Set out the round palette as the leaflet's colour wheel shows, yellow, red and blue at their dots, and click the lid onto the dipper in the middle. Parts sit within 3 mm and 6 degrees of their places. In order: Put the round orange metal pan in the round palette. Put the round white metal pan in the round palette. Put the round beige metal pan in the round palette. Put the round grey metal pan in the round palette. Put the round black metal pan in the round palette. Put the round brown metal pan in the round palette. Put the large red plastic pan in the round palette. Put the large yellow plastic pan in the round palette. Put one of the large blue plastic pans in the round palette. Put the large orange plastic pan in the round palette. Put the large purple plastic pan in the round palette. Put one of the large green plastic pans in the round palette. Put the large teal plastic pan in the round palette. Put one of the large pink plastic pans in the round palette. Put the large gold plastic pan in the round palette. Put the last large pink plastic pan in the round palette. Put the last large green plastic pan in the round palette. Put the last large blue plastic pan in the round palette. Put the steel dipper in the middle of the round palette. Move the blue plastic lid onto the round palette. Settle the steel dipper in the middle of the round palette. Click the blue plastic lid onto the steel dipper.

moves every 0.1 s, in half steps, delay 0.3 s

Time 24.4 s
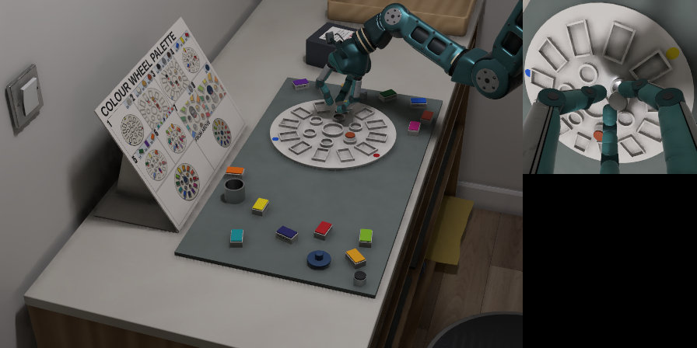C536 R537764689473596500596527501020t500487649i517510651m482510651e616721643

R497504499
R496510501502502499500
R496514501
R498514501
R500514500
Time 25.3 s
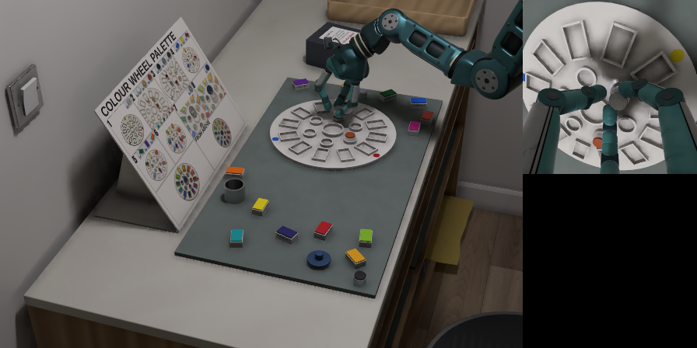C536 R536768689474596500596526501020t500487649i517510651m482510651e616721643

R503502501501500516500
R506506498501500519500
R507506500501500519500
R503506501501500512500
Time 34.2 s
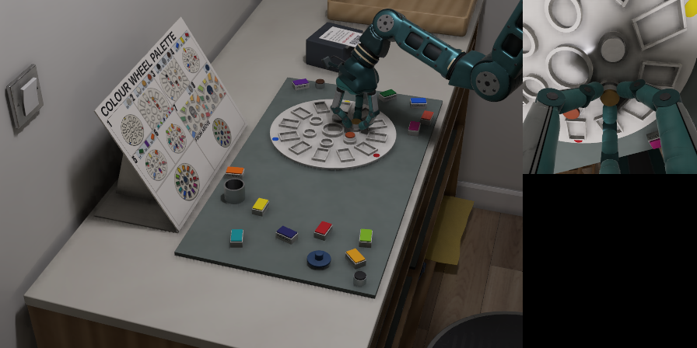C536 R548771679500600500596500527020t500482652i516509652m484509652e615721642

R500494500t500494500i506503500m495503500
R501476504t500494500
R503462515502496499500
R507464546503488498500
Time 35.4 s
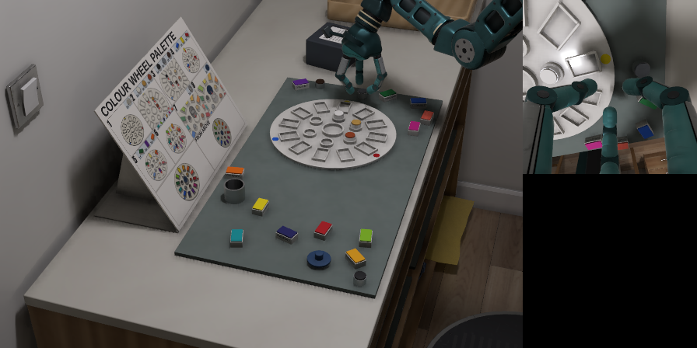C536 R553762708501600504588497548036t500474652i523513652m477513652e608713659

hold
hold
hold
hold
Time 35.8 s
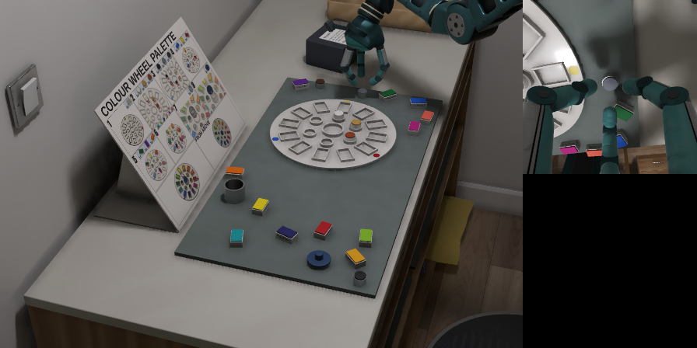C536 R555764718500600500586500552036t500474652i523513652m477513652e606705671

hold
R501512502
R502522499
R502526499
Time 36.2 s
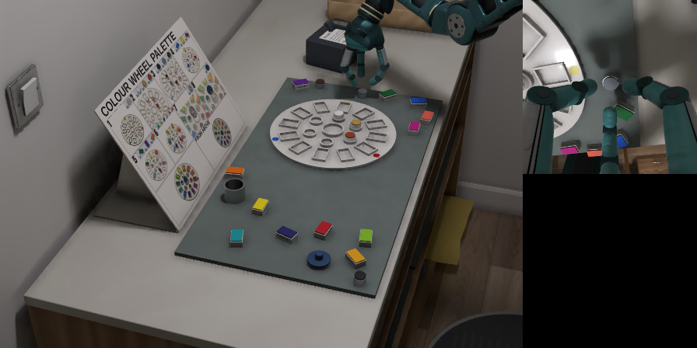C536 R555764718500600500586500552036t500474652i523513652m477513652e606705671

R502524499
R500522500
R500520500
R500514500
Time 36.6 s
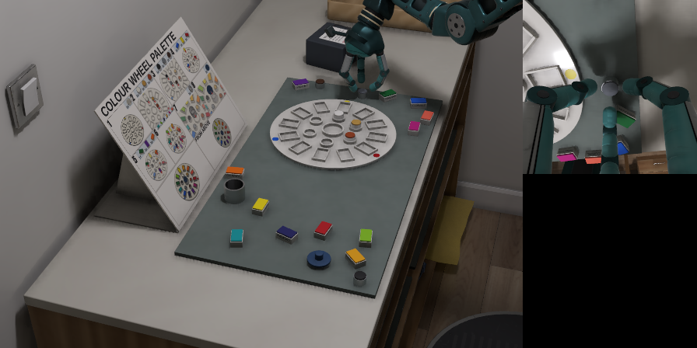C536 R555769718500600500586500552036t500474652i523513652m477513652e606705671

R500510500
hold
R499502498
hold
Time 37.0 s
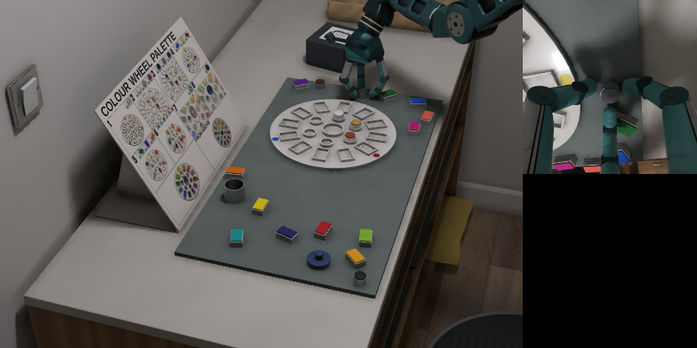C536 R555772718500600500586500552036t500474652i523513652m477513652e605705672

hold
R500500500t500502500i498499500m502499500
R499500503t500508500i493496500m507496500
Rt500501500i498499499m502499499
R502500499t500504498i493496497m507496497
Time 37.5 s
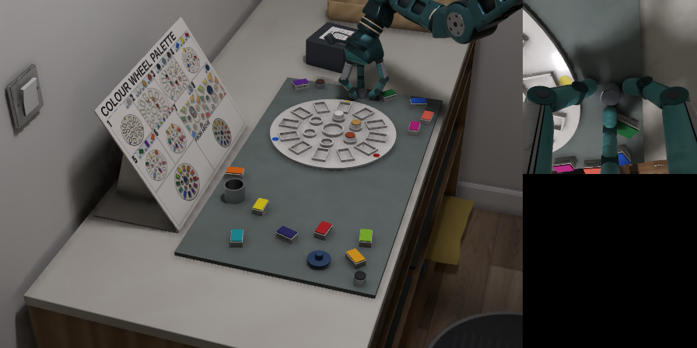C536 R555773718500600500586500552036t500474652i523513652m477513652e605704672

Rt500503500i497498500m503498500
Rt500503501i498499501
Rt500502501i503502501m497502501
Rt500500499i498499499m502499499
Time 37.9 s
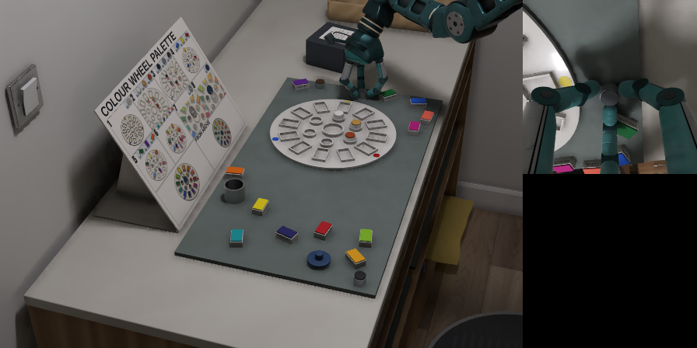C536 R555773718500600500586500552024t500479651i517510651m483510651e605704672

Rt500503498i494496497m506497497
R500496500t500508497i488493495m512493495
R498480497t500508497
R492464491501496502500
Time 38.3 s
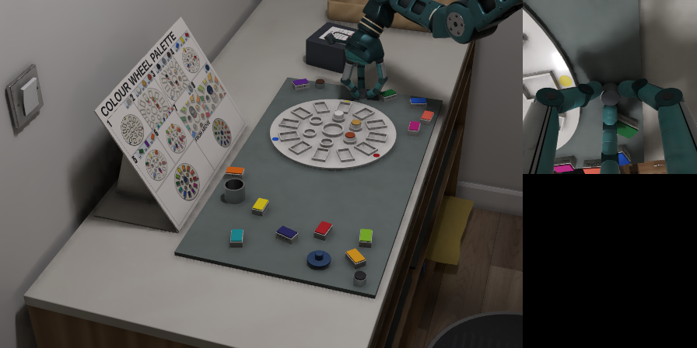C536 R555773718500600500586500552023t500481652i517510652m483510652e605704672

R475458471503490505500
R461462449504484509500
R450468435504480509500
R444474429503480508500
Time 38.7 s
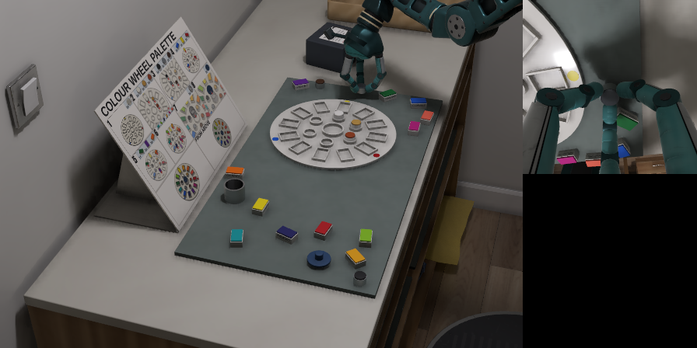C536 R554768716499600501585500553019t500482652i515509652m485509652e606705671

R442482426498482508500
R442490426496484508500
R440496427495488506500
R440502427493490505500
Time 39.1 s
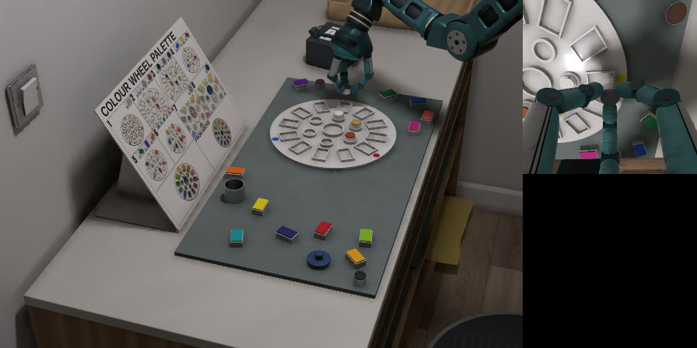C536 R544762704493600503577503564019t500482652i515509652m485509652e604710663

R443510427489492502500
R447516432488496501500
R456518443489498498500
R466516458489500498500
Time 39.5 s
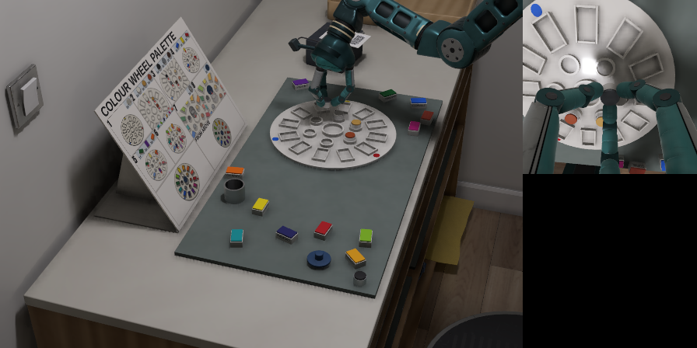C536 R530761685488599498569510571019t500482652i515509652m485509652e599710657

R481510476
hold
hold
hold
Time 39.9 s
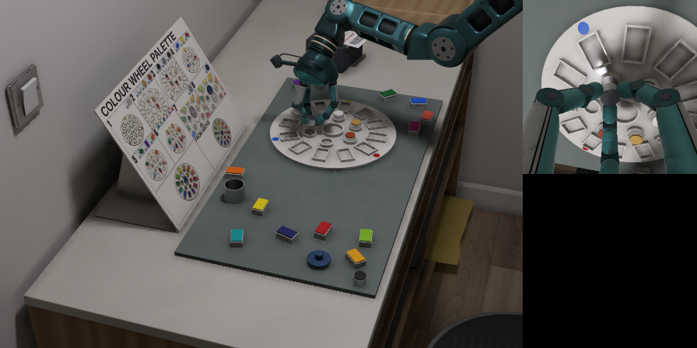C536 R521764674490599490569514571019t500482652i515509652m485509652e593708654

hold
hold
R500506500
R502512499
R502516499503500501500
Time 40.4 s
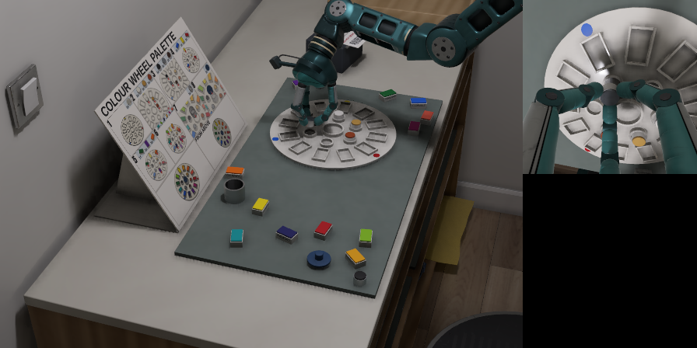C536 R521765674490599489569515571019t500482652i515509652m485509652e593708654

R500516500
R500514500
R501512502
R502508503
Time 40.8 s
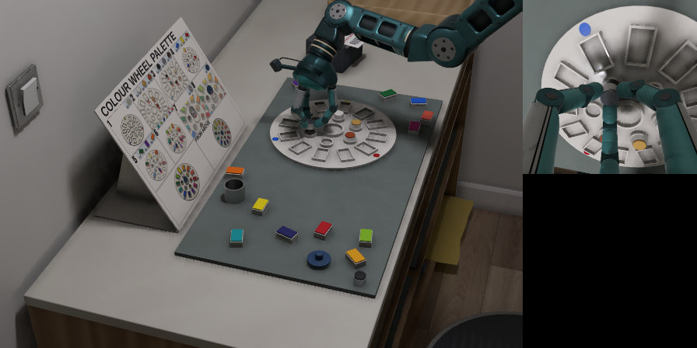C536 R521767674490599490569514571019t500482652i515509652m485509652e593708654

R503504505
R501502502505500494500
R499502498511500488500
R495504496514500485500
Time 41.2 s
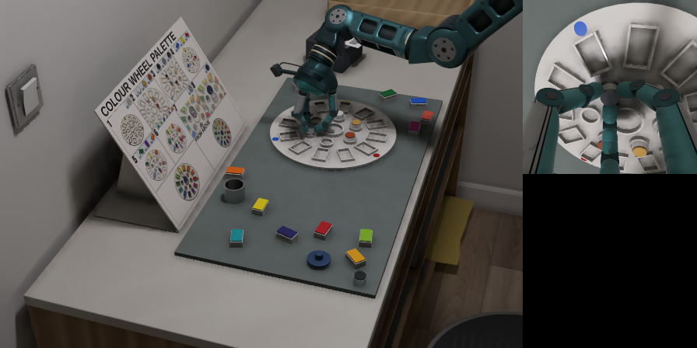C536 R521770674490599491569514571019t500482652i515509652m485509652e593708654

R497506495514500488500
R499502498509500492500
R500500500
hold
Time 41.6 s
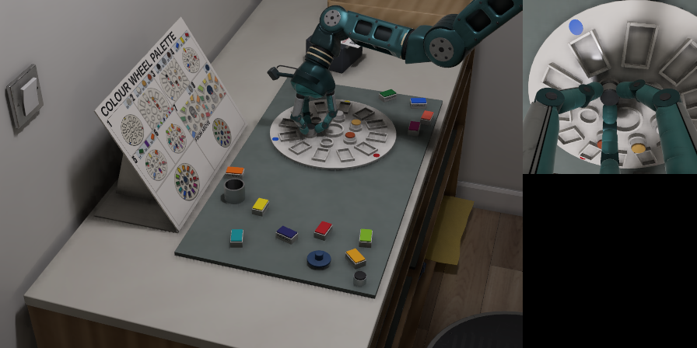C536 R521770674497600497569504572019t500482652i515509652m485509652e591707653

hold
R500500500t500505498i493496497m507495497
R500502500t500502499i498498499m503498499
Rt500499500i501500500m499500500
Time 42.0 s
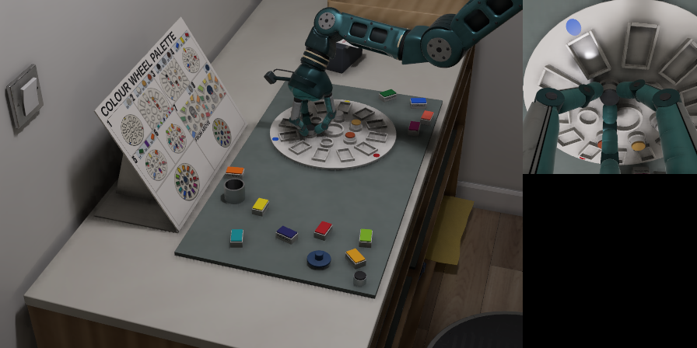C536 R521771674500600501570499572019t500482652i515509652m485509652e589707652

R500498500t500499500i501501500
R500496500t500498500i501501500m498501500
R500494500t500497500i502501500m498501500
R502480492500498500500t500495500i504503500m495503500
R503466479501496502500t500495500i505503500
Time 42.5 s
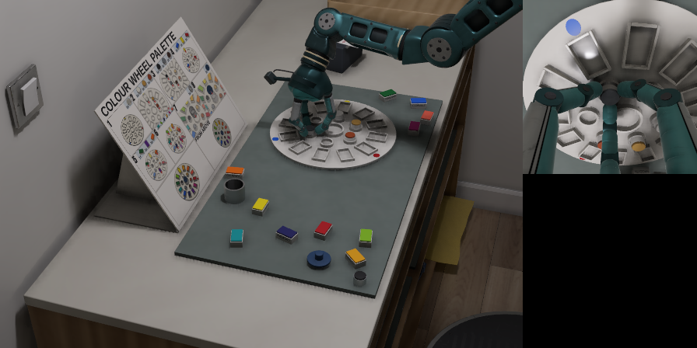C536 R521771674500600501570499572022t500481652i517510652m483510652e589707652

R507474447502492503500
R512490414504488502500m498501500
R515498398503484501500
R514500393503484501500
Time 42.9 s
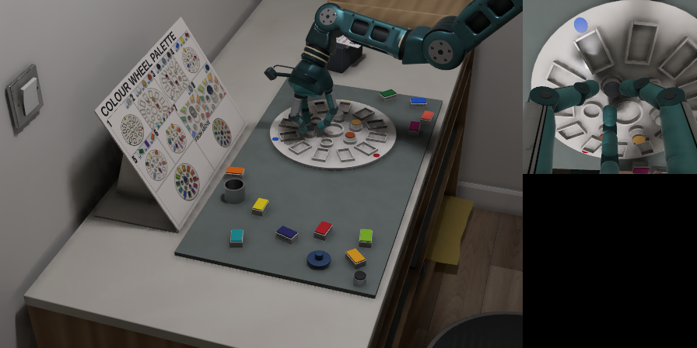C536 R521766672500600502569499573031t500476652i520512652m479512652e591708650

R514500396503486501500
R514500396501486502500
R515500395500486500500
R517500397500486500500
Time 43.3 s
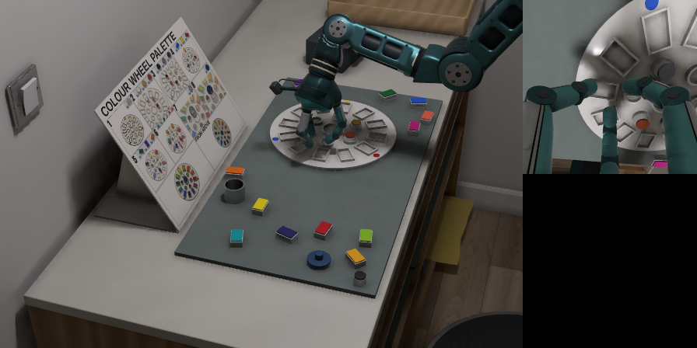C536 R524765651498600504560498580035t500474652i522513652m478513652e597715639

R514498396500484500500
R515500395499484498500
R514500396497486499500
R514500396497486499500
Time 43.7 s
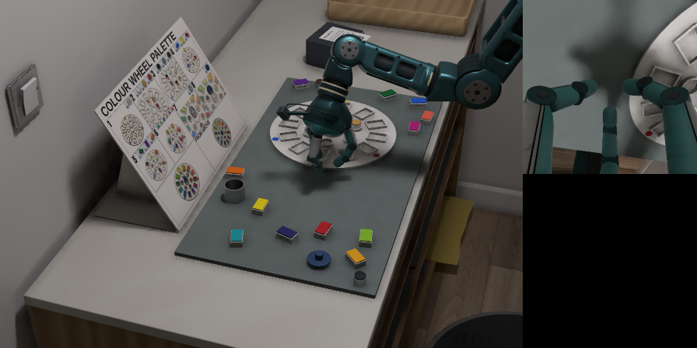C536 R527765629497600506552497586035t500474652i522513652m478513652e602719630

R517498397497486499500
R515498395496486498500
R514500396496488498500
R514500396497488499500
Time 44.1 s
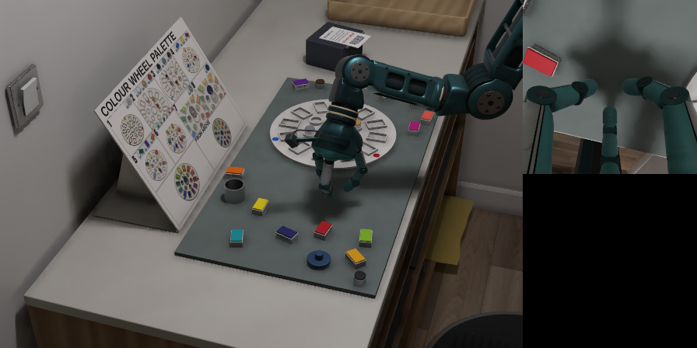C536 R530765608497600505543497590035t500474652i522513652m478513652e605720622

R517498397497488499500
R515498398496490498500
R515498398496492498500
R514498401496492498500
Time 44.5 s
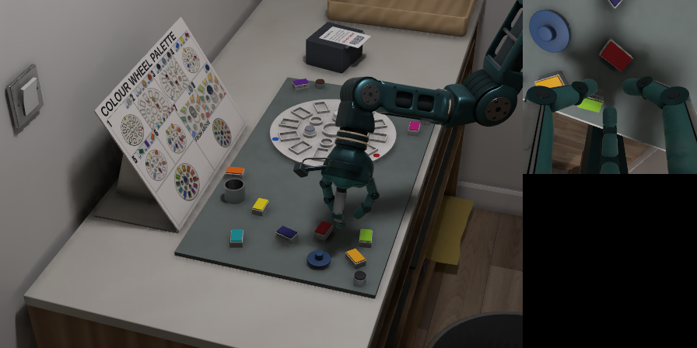C536 R534765582497600503532498595035t500474652i522513652m478513652e604719615

R513500416498494497500
R509500436498496497500
R505498465497498499500
hold
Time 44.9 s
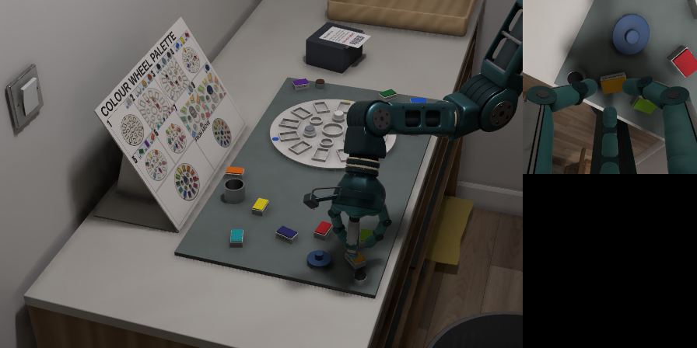C536 R538764560499600501526499597035t500474652i522513652m478513652e601716606

hold
hold
hold
hold
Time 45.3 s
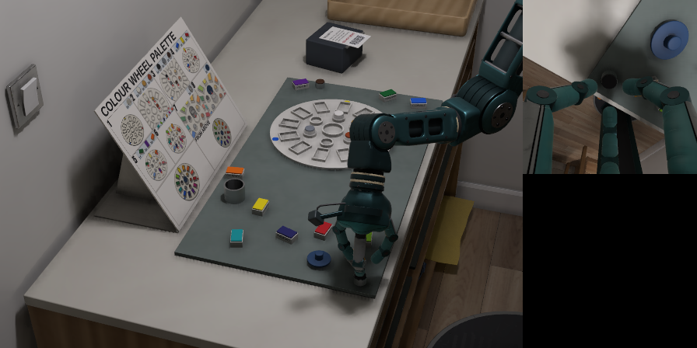C536 R539764551500600500524500597035t500474652i522513652m478513652e599715602

R498512497
R496522498
R496524498
R496524498
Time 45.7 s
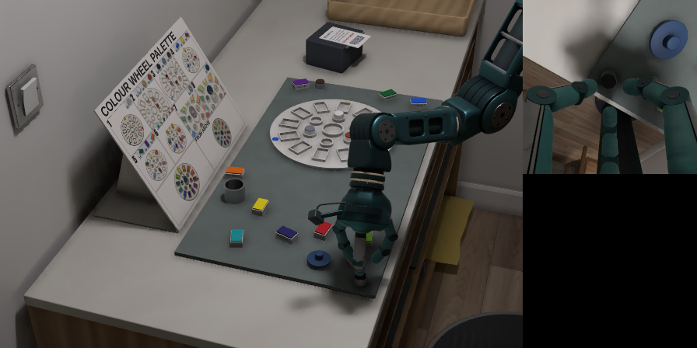C536 R539764551500600500524500597035t500474652i522513652m478513652e599715602

R498522497
R499520498
R500514500
R500510500
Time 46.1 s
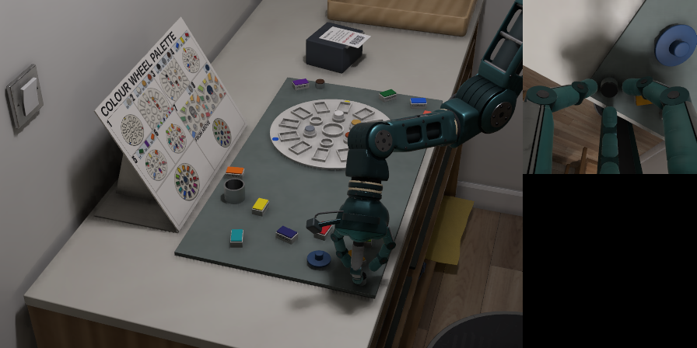C536 R538769551500600500524500597035t500474652i522513652m478513652e599714602

hold
hold
R500500500
hold
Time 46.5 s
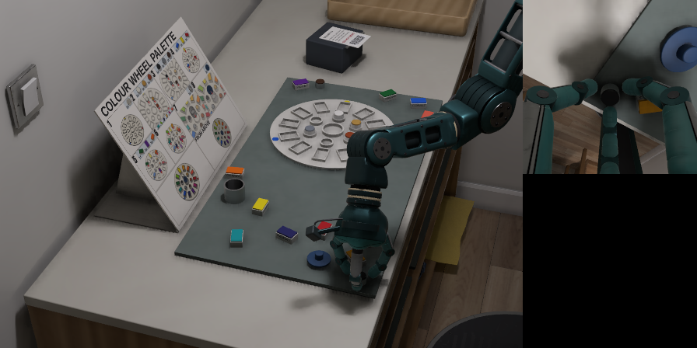C536 R538773550500600500524500597035t500474652i522513652m478513652e599714602

Rt500501500i498499500m502499500
Rt500507500i493496500m507496500
Rt500501500i499499500m501499500
Rt500504499i495497498m505497498
Rt500502500i498499500m503498500
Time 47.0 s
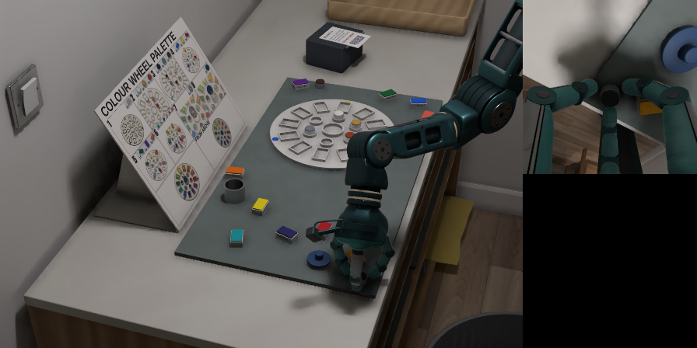C536 R538773550500600500524500597034t500475652i522513652m478513652e599714602

Rt500503501i497498501
Rt500503501i498499501m502499501
Rt500504500i497498500m503498500
Rt500502499i497498498m503498498
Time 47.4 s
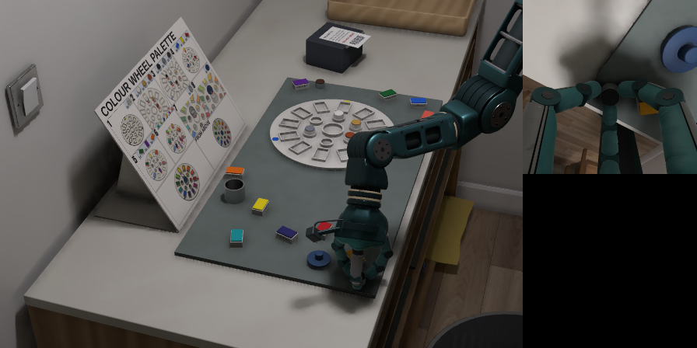C536 R538773550500600500524500597023t500480652i517510652m483510652e599714602

Rt500504497i493496496m507496496
R498496501t500507496i489494494m511494494
R499480506
R499464516501500502500t500507497
R496462544502496503500
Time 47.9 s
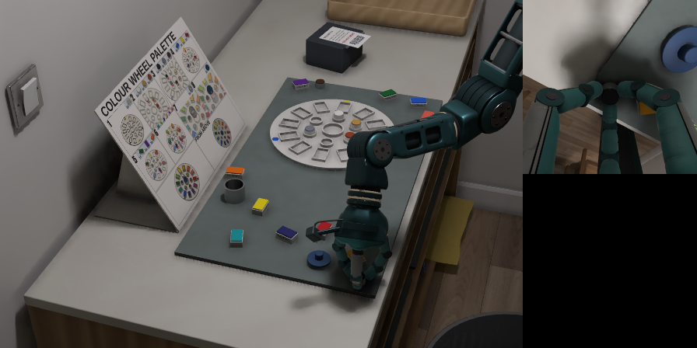C536 R538773550500600500524500597021t500481652i516509652m484509652e599714602

R494466572506494505500
R492472591506496505500
R491476596506496505500
R492480598509496506500
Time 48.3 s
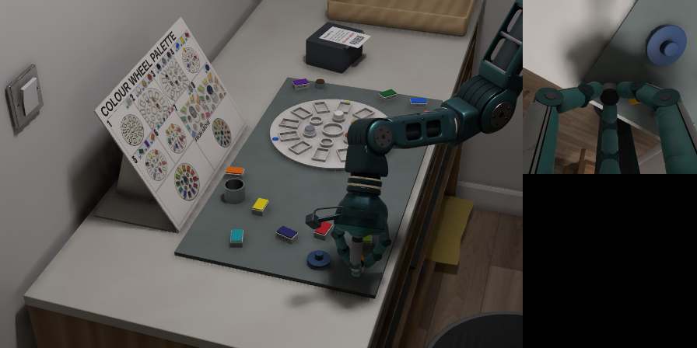C536 R537767555498600501523500597019t500482651i516509652m485509652e600715604

R492482598511498505500
R490484599509500503500
R490486599508502502500
R490486599508504502500
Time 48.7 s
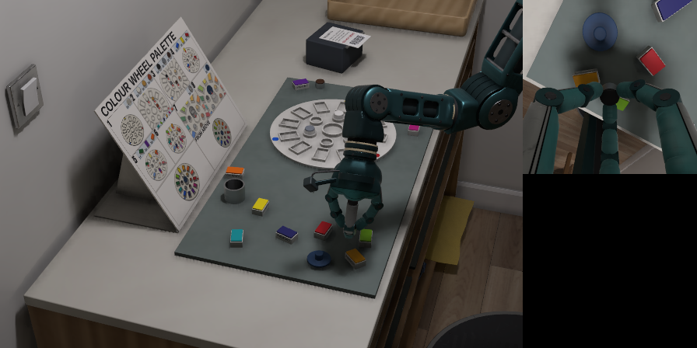C536 R535761575493600505520496598019t500482651i516509652m485509652e603718612

R490488599508504502500
R492492598510504500500
R493494599509506499500
R491496601506508498500
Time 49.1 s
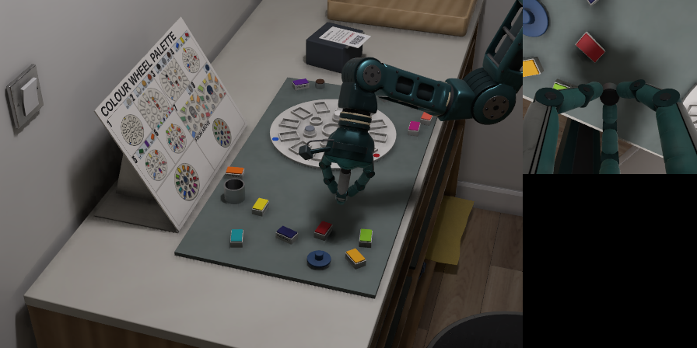C536 R533758594491599510521492597019t500482651i516509652m485509652e604720618

R488498600506508498500
R488502600506508498500
R490504599503508498500
R490506599502508496500
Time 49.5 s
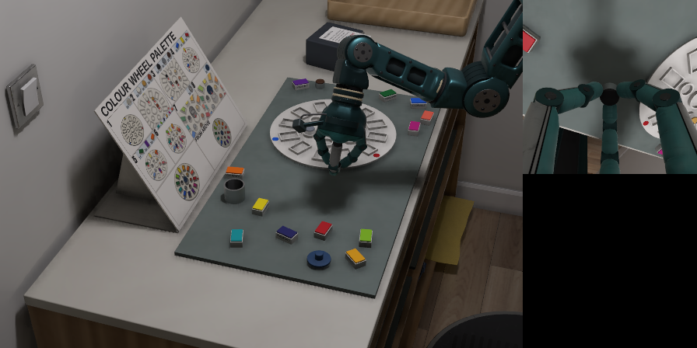C536 R531756619492598516525486596019t500482651i516509652m485509652e603719625

R490506599502510496500
R491508601502510496500
R491510601499510496500
R490514599497510495500
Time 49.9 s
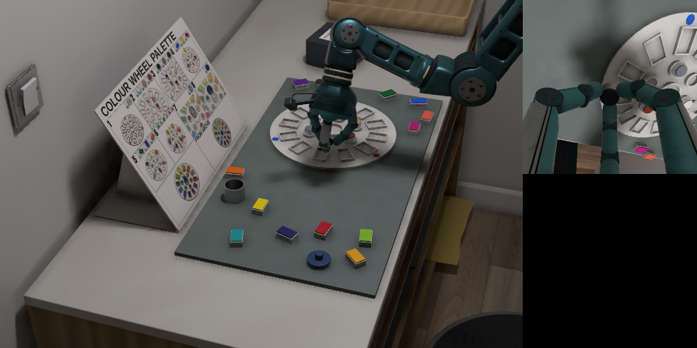C536 R529757641495598519531483594019t500482651i516509652m485509652e599717632

R490516599497512495500
R489518597497514495500
R490518592497514495500
R494516577497512495500
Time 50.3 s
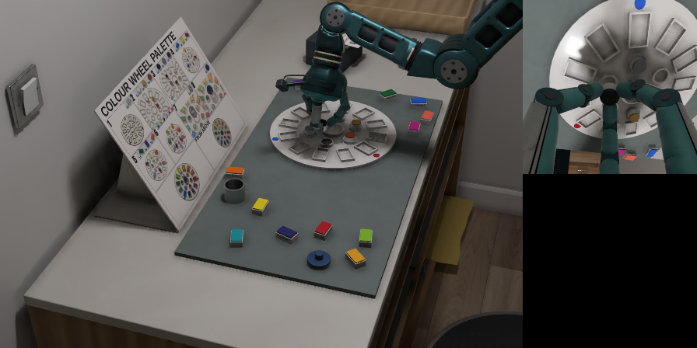C536 R527759660499598519536483592019t500482651i516509652m485509652e593712643

R497514556495510496500
R499508530
R500500510500502500500
hold
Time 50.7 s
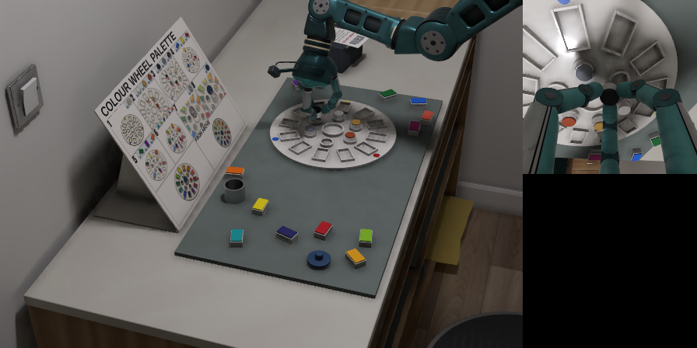C536 R525764683506599514545484588019t500482651i516509652m485509652e586703655

hold
hold
hold
R502506499
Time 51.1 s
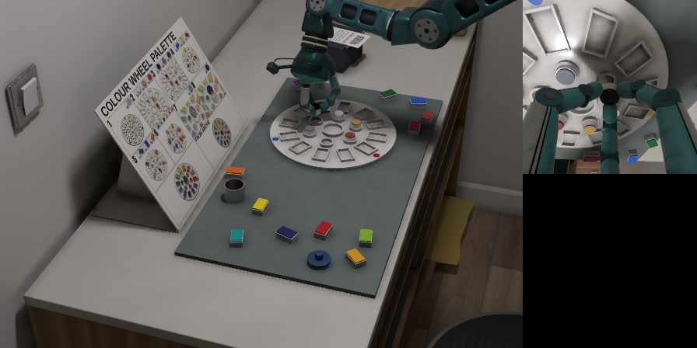C536 R525765687507599513548485587019t500482651i516509652m485509652e584699658

R503512498501500502500
R502516499
R500516500
R500514500
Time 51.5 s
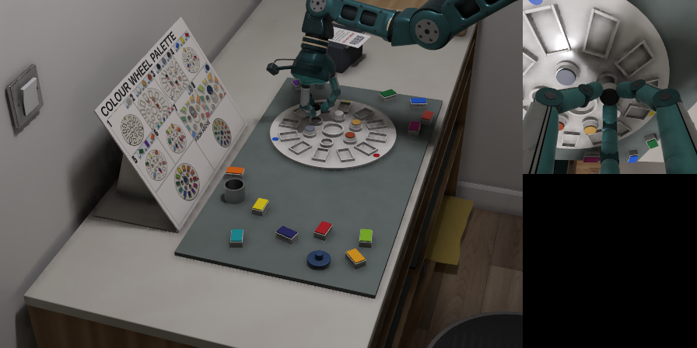C536 R525766686507599513548485587019t500482651i516509652m485509652e584700658

R500512500
R498508497
R497504495498500501500
R499502498493500505500
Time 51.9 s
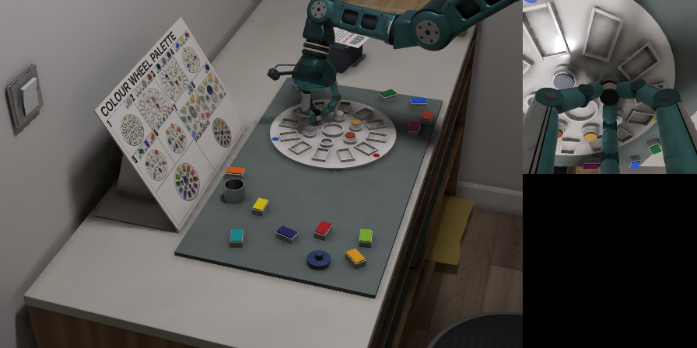C536 R525769686506599513548485587019t500482651i516509652m485509652e585700658

R501502502486500507500
R502504503482500510500
R502506503482500510500
R501504502
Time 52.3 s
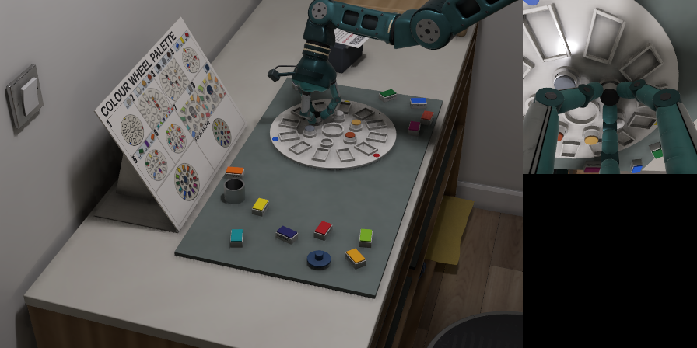C536 R525770686504599510548489587019t500482651i516509652m485509652e585700658

hold
hold
hold
R499502498t500505498i493495497m507495497
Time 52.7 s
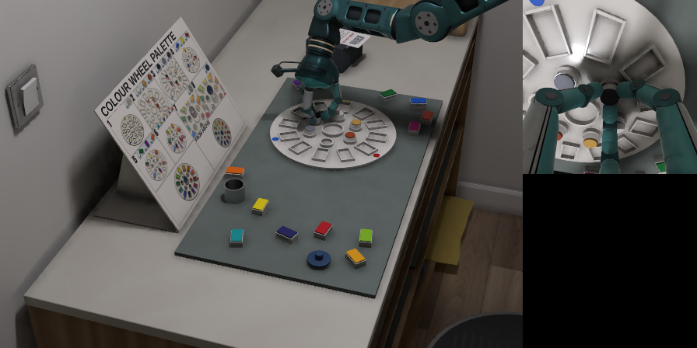C536 R525771686499600500548500587019t500482651i515509652m485509652e585698662

Rt500502499i498498499m503498499
Rt500499500i501500500m499500500
Rt500499500i501501500
R500498500t500498500i501501500m498501500
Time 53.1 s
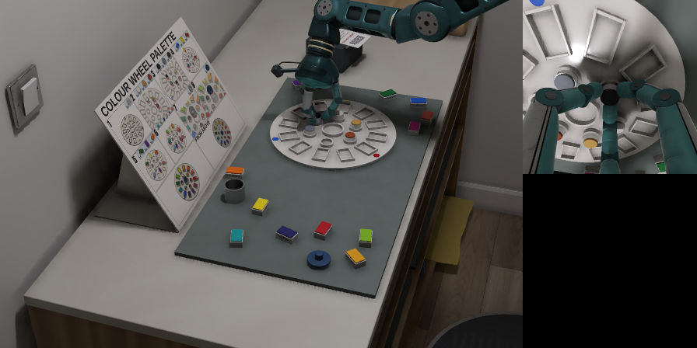C536 R525771686499600501548500587019t500482651i516509652m485509652e585698662

R500492500t500497500i502501500m498501500
R501478504501500502500t500494500i505503500m494503500
R502466511503498505500t500492500i507504500m492504500
R504474527509494513500
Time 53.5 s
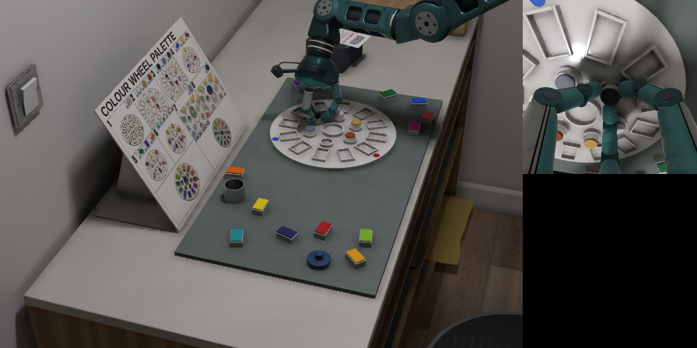C536 R525770686499600501548500588024t500480652i518510652m483510652e585698662

R503488544515490519500i504502500
R504496555519488521500t500498500
R504496563523488523500t500499500
R505498564526490524500t500499500
